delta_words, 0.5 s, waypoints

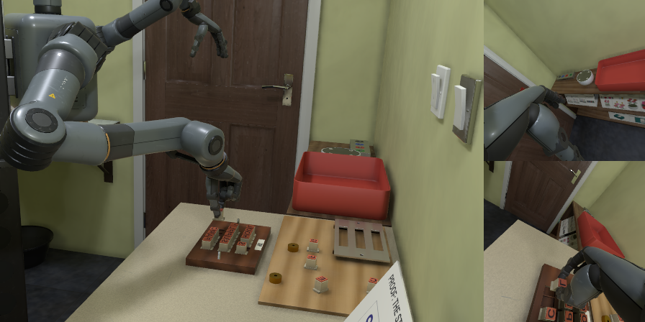R -32 433 1139, 1 100 0, 49 0 87, 3, tips 17 34 123, 25 60 124, 6 45 63, -14 43 57. L -105 92 1685, 0 100 0, -83 0 -55, 96, tips 17 13 122, 29 -106 123, 6 -107 125, -18 -107 121. Camera 506, 1 26 97, 100 -5 0

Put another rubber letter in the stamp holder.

R right 3 down 25 tipnear 6 cw 3 tipleft 6 close 2t503514496i499486494m500500500r500500500 L right 0
